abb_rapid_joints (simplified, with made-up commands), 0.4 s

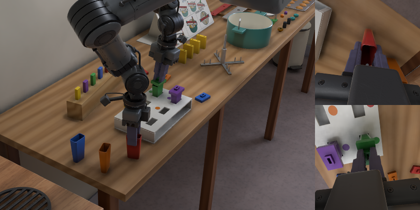R joints 67 15 -111 103 -62 -34 86, 328 -21 120, 12 7 -99, 99 -6 12, 12. L joints 65 57 -124 115 -41 -34 -27, 246 292 75, 0 1 -100, -27 96 1, 25. Torso joints 744. Base. Camera -379 1350 969, 39 -75 -53, -88 -48 4
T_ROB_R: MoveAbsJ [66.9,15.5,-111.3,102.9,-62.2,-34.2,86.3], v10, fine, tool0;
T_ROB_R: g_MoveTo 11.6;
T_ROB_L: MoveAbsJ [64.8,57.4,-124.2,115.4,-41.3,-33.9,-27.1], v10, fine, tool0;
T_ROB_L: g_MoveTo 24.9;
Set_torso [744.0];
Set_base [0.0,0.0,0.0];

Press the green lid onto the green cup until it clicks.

T_ROB_R: MoveAbsJ [66.5,15.2,-111.5,102.3,-61.4,-34.9,85.7], v20, fine, tool0;
T_ROB_R: g_MoveTo 0.0;
T_ROB_L: g_MoveTo 22.1;
Set_base [0.0,-0.1,0.0];
